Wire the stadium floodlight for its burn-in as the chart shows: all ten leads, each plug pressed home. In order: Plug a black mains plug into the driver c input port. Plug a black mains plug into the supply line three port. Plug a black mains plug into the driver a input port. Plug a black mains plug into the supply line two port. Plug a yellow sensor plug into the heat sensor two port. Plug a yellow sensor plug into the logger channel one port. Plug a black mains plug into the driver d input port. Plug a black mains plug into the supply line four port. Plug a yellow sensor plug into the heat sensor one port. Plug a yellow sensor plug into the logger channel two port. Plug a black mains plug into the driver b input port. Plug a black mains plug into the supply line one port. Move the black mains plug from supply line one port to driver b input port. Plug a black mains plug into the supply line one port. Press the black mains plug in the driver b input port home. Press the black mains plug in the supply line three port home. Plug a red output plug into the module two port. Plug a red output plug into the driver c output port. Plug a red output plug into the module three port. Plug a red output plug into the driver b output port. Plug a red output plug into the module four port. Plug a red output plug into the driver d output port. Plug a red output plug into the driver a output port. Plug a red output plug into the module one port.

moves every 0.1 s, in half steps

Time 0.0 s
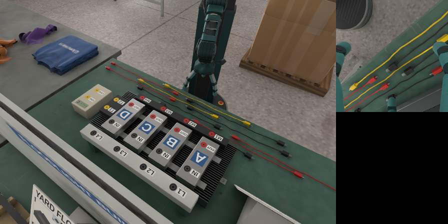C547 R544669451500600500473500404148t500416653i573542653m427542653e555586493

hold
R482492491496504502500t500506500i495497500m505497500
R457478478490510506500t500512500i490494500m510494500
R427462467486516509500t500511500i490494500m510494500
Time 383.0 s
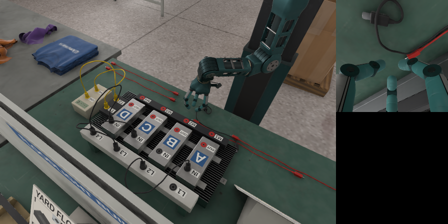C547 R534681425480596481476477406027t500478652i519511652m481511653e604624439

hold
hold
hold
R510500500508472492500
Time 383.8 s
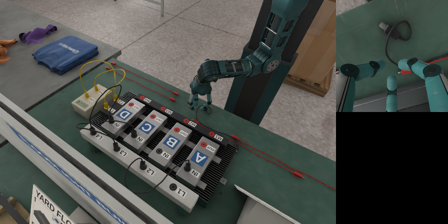C547 R540682426501599490516490402027t500478652i519511652m481511653e604624439

R526500505521434475500
R524500505521434473500
R522500505523434473500
R520498503523436473500
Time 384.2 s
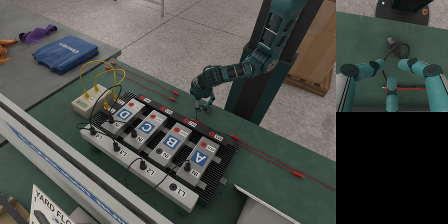C547 R545682428520597511559497419027t500478652i519511652m481511653e602624439

R520496501525436473500
R516496499525436471500
R514498499525436471500
R512498496525438471500
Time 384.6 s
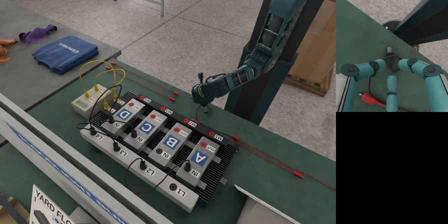C547 R549681429527588540588494453027t500478652i519511652m481511653e600624438

R512500494527438471500
R510500490527438471500
R508502490527438471500
R508504488527440471500
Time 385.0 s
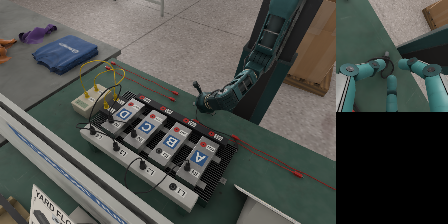C547 R551680428519571567598480494027t500478652i519511652m481511653e599624438

R507508486527442473500
R507510486525450477500
R504512490521458481500
R502516500515472485500
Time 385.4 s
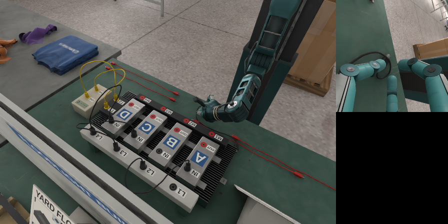C547 R552682426501555584589462524027t500478652i519511652m481511653e598624437

R502520508508484490500
R502514508502494496500
hold
R500500500498500500500
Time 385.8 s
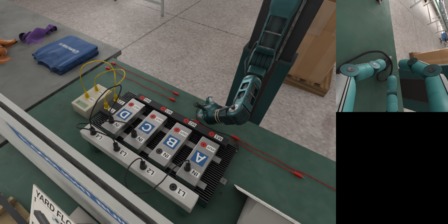C547 R552684427497552585586457529027t500478652i519511652m481511653e599624437

R500500500
R500504502
R500516510
R499528520
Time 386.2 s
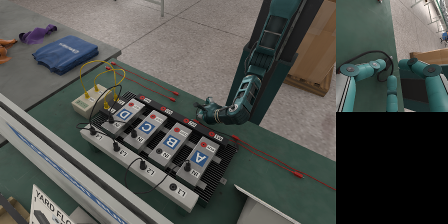C547 R552686428497552585585457529027t500478652i519511652m481511653e599624437

R499532524502500500500
R499530522
R498518512500500502500
Rt500502500i498499500m502499500
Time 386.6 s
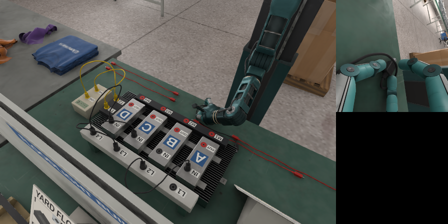C547 R551690431497551586586457528026t500479652i519511652m481511652e599624437

Rt500504501i496498500m503498501
R498512508
Rt500499501i496497500m503498501
R496510508i496497500m499501501
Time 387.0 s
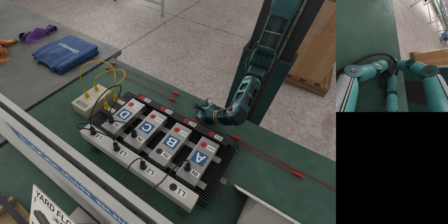C547 R552690431498552586586457528020t500482653i515509653m483510652e599624437

Ri495497500
Ri495497500
Ri495497500
Ri495497500
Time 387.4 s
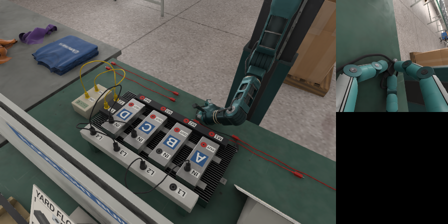C547 R552690431498552586586457528016t500482652i511506653m483510652e599624437

Ri494497499
Ri493496499
Ri493496499
Rt500502499i494496496m502499499
Rt500506498i490494493m506496497
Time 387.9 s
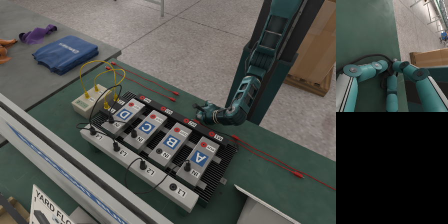C547 R552690431498551586586457528015t500482652i509505655m483510651e599624437

Rt500509496i486492490m510494495
Ri485491491m510494496
R496508506500500502500
R496502502
R496494498
R496484490
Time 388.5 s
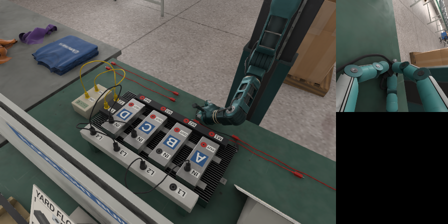C547 R551690431498551586586457528010t500484651i506503652m485509651e599625438

R499476480
R501470476
R501472476t500504499i496498498m506497498
R501482486t500502500i499500500m503498499
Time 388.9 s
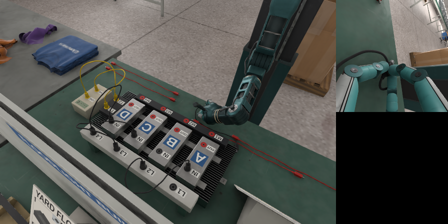C547 R551685427497552586586457528006t500485651i501501650m485509651e598624437

hold
Rt500503499i498499499
hold
hold
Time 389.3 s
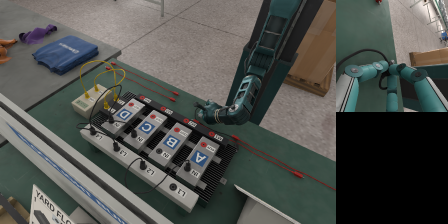C547 R551683426497552586586457528007t500484652i502501651m485509652e598624436

hold
Rt500505498i496498498m505497498
Rt500509496i492495494m510494495
Rt500510495i490494493m512493494
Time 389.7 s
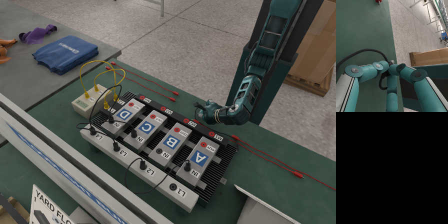C547 R551684426497552586586457528006t500484652i501501650m485508652e598624436

Ri490494493
Rt500510496
hold
hold
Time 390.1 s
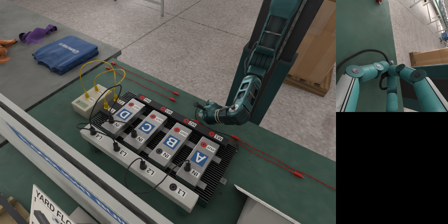C547 R551684426497552586586457528005t500485652i500500650m485508652e598624436

R518494493504490502500
R535490483510480504500
R546490462514474505500
R546498442516472503500t500512494i488493492m515491492
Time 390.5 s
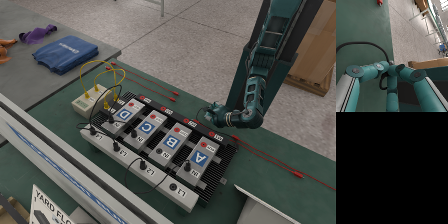C547 R558682421483545588582457538005t500485652i500500650m485508652e599624437

R536514441514478501500t500514493i486492490m518490490
R522526453512486498500t500516491i483490487m520488487
R509532472506494498500t500518489i481489484m523487485
R502528490t500519489m524486484
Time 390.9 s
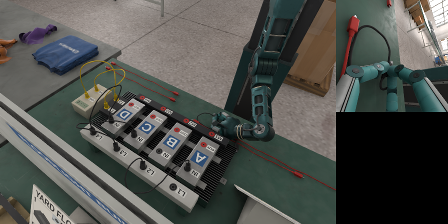C547 R562687413475538589578454542005t500486652i499499649m486508651e597624427

R500518500t500513493i490494491m517490490
Rt500501498i507504499m505497497
R500504500t500489502i521512504m493504502
Rt500488502i523513504m491505502
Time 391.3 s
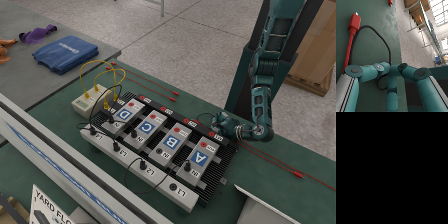C547 R562688413475539589579455542008t500487649i508504650m487508651e597624426

Rt500487504i520511505m490506503
Rt500486504i508505501m495503501
Rt500487505i502501501m499501501
R504504500t500491502
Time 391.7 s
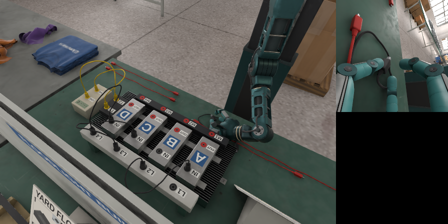C547 R562688413475539589579455542033t500473654i520512652m480511652e597624425

R506490494t500496501
R507474486
R505468480t500504500
R505474482t500506499
